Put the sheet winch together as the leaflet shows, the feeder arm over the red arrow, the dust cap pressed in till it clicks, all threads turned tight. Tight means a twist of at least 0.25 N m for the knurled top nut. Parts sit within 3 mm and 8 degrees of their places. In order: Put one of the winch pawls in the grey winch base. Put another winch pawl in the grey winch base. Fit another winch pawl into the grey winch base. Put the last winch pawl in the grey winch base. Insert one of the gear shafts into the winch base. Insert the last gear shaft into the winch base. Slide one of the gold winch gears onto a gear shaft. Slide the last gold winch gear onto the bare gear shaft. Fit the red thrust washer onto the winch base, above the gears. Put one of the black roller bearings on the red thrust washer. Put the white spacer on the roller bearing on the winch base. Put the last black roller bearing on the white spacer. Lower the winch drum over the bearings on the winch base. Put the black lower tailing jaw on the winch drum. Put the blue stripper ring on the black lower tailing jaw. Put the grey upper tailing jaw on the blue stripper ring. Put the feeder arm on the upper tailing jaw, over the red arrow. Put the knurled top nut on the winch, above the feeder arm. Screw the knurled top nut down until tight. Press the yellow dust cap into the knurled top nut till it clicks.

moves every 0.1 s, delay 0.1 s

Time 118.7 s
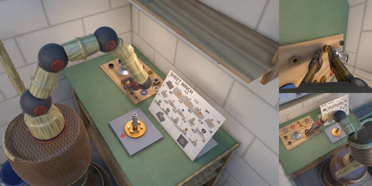C546 R479763530455561565465421550019e465630457

hold
R499489499497501500500
R498480500493503499530
R497479503487506499500
R495486504481510499500
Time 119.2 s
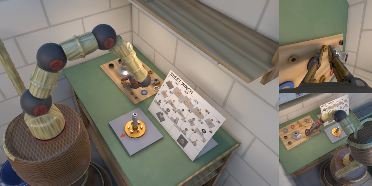C546 R478758531457566562466425557019e460622457

R495492506478512498500
R496495506478512497500
R496496506478513497500
R496497505479514496500
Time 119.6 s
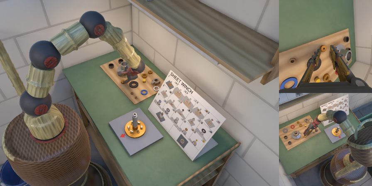C546 R477756533469584545476448582045e450611463

R496497505480515495500
R495498505480516494500
R495498505480516493500
R495498505481516492500
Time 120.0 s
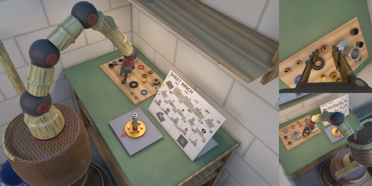C546 R475756536484596523494475597049e442606471

R496498505482516491500
R497497504484515490500
R498498502490510493500
R499498499496504497500
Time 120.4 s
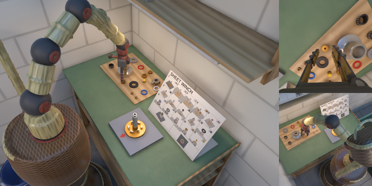C546 R474755538497600504512497599049e436606478

hold
hold
hold
hold
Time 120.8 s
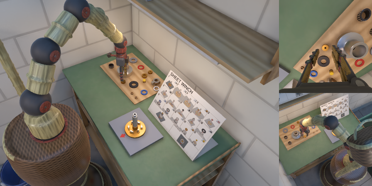C546 R474755538500600500515500599049e435607479

hold
R498498499
hold
hold
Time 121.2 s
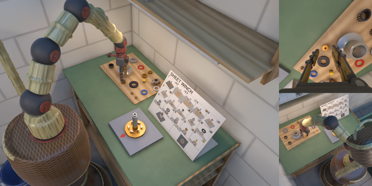C546 R473755539500600500515500599049e435607479

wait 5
R500498498
hold
hold
hold
R500508498
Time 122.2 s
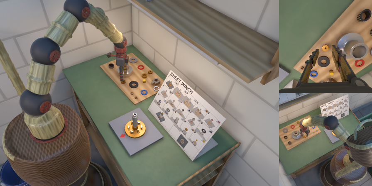C546 R474755538500600500515500599049e435607479

R500518498
R500521498
R500514499
R500507498
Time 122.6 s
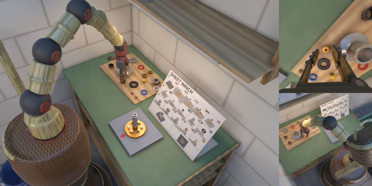C546 R474762538500600500515500599049e437611482

hold
hold
R499498499500500500473
hold
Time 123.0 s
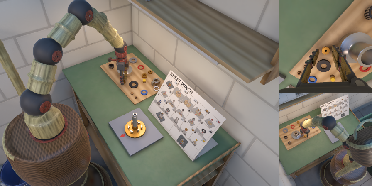C546 R474764538500600500515500599049e437612482

hold
hold
hold
hold
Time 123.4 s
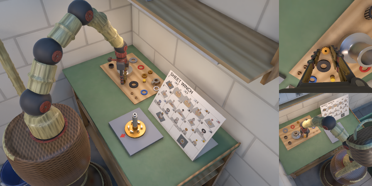C546 R474764538500600500515500599036e437612483

hold
hold
hold
hold
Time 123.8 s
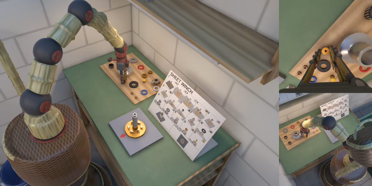C546 R474764538500600500515500599031e437612483

hold
hold
R500486498
R500475494500501500500
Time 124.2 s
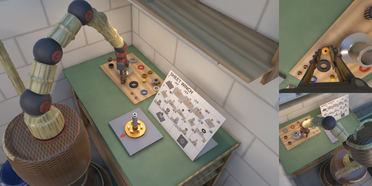C546 R474764538500600500515500599031e437612483

R504471478500504500500
R507478458500506500500
R510484446500508500500
R511489443500509500500
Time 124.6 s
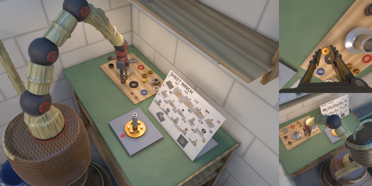C546 R476753523500600501523499597031e436601471

R510491443499509500500
R510491443499509500500
R510491443499509500500
R511491442499509500500
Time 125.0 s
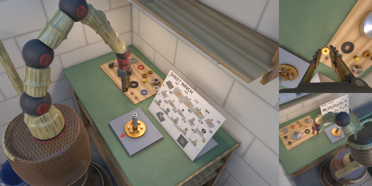C546 R481750500500600501536499593031e438594457

R511491441499509500500
R511491442499509500500
R510491442499509500500
R510491442499509500500
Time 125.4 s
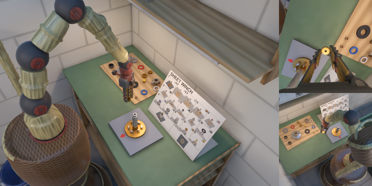C546 R485747479500600502546499589031e438590447

R511491442498509500500
R511492443498508500500
R510498445499508500500
R509504451499508500500
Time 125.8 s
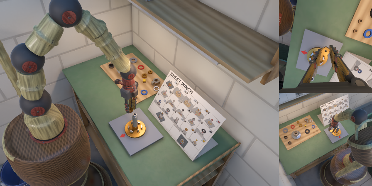C546 R490744452500600501558499581031e439586431

R506513469
R502518488
R500513498
hold
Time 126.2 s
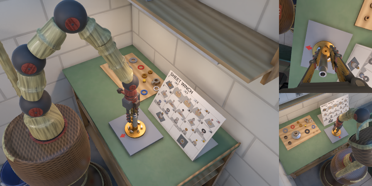C546 R491751444499600500561500579031e444589429

hold
R499498499
hold
hold
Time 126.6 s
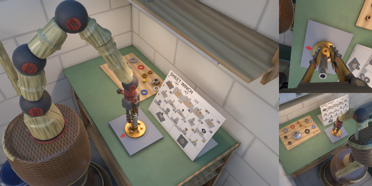C546 R491751444500600500561500579031e444589428

R500499500
R500499501
R500499500
hold
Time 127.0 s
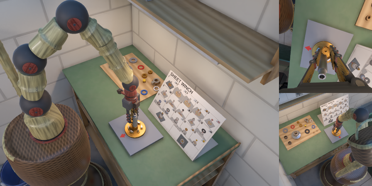C546 R491751445500600500561500579031e445589429

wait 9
R499498499
hold
hold
R499498499
hold
hold
R499500500500501499500
R499502501
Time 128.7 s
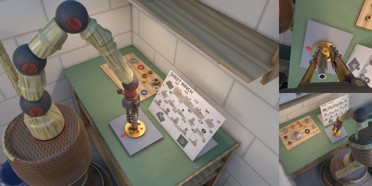C546 R491751445500600500562500579031e444589429

R499503500
R499504500
R499504499
R499504499
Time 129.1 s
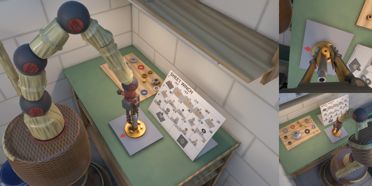C546 R491753445500600500562500578031e446590429

R499503499
R499503500
R499504500
R499504499
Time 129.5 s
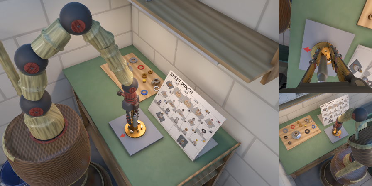C546 R491755445500600500562500578031e447592430

R499503499
R500502499
R500501499
hold
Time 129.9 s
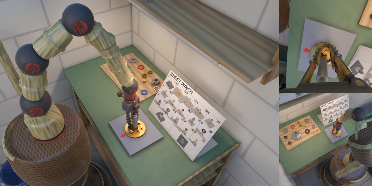C546 R491757445500600500562500578031e448593430

hold
R499499500500500500510
R499499500500500500508
hold
R499499499
hold
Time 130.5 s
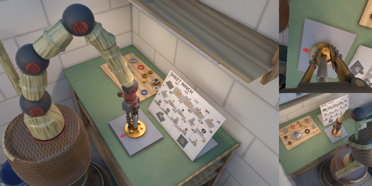C546 R491757445500600500562500578037e449593430

hold
hold
hold
R500487501500501500500
R501476506500502500510
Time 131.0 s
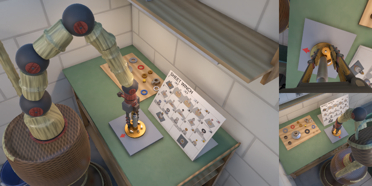C546 R491756445500600500562500578039e448592430

R506476524500505500500
R510485542500509500500
R515492554500512500500
R515496557500513500500
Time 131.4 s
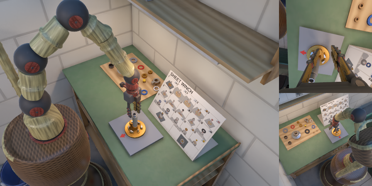C546 R495749460501600499571500570049e445591437

R514497556501513500500
R513497555501513500500
R514497555502513500500
R515497556502513500500
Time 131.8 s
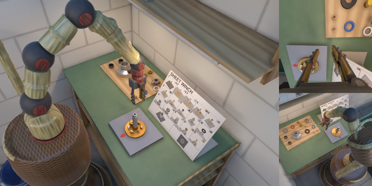C546 R502748484500600499583500555049e447596449

R515498555501513500500
R515497555501513500500
R514497555502513500500
R515497555502513499500
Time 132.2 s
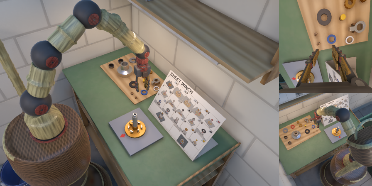C546 R508748508500600499592501538049e451604461

R514497555501513499500
R514497555501512500500
R514497555501512500500
R515497554501513500500
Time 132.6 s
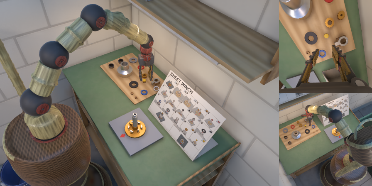C546 R514748529500600499597501523049e453612470

R515496555502513499500
R515498554502513499500
R514501553501512499500
R512507548501511500500
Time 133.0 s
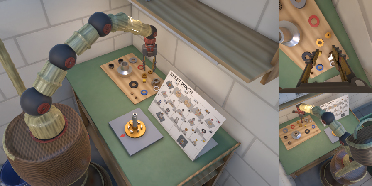C546 R520747553500600499600500503049e456626483

R508515531501507500500
R503520511
R500513499
R499503497502500499500
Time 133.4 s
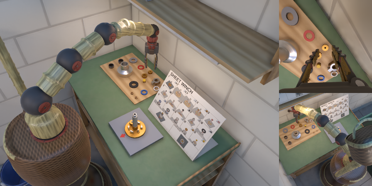C546 R523755565499600499600501495049e459644491

hold
hold
hold
hold
